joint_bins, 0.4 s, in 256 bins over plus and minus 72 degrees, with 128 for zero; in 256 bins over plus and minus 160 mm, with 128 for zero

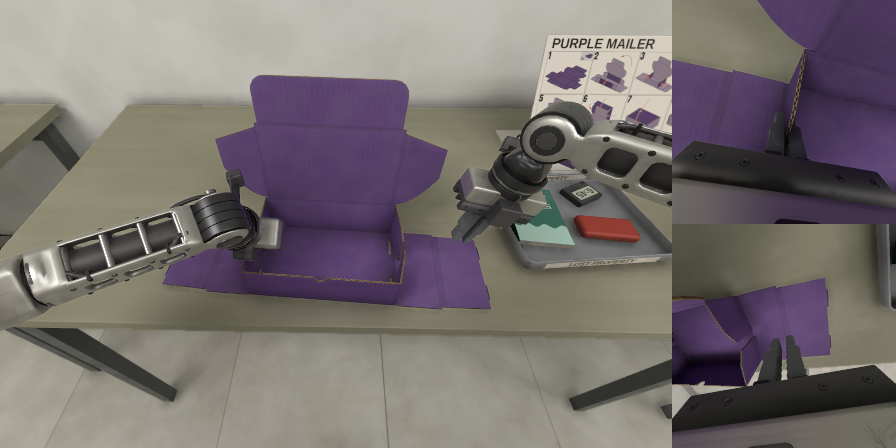R joints 66 54 -76 101 83 -76 49, 447 -216 99, 3 22 -97, -8 -97 -22, 8. L joints 46 39 -72 104 29 -71 62, 488 143 28, 50 -4 -86, -8 -100 0, 3. Torso joints 466. Base. Head 0 50. Camera 116 0 516, 65 0 -76, 0 -100 0

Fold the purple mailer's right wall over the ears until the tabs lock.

115 143 132 111 148 142 90 0 126 132 131 129 133 136 127 0 128 128 128 128 128 128
